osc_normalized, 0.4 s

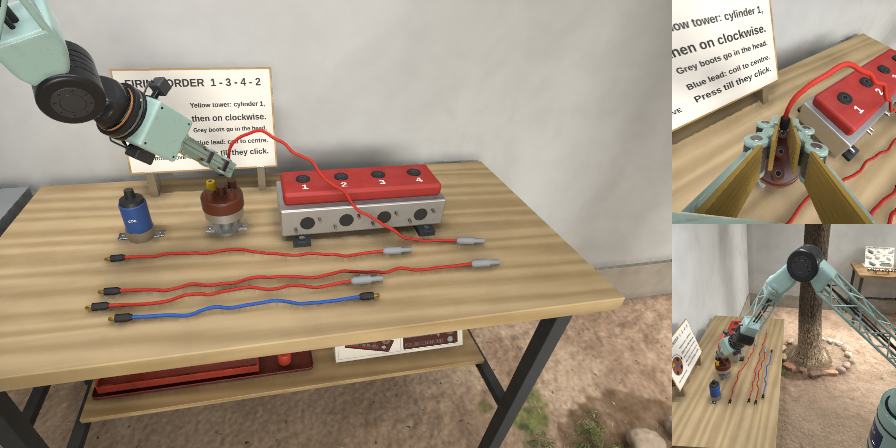R 958 -413 164, 52 -52 -68, -71 -71 0, 14. Base. Camera 149 -496 569, 80 -17 -58, -19 -98 3

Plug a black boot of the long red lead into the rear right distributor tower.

[0.000, 0.001, -0.026, 0.000, 0.000, 0.000, 1.00, 0.000, 0.000, 0.000]
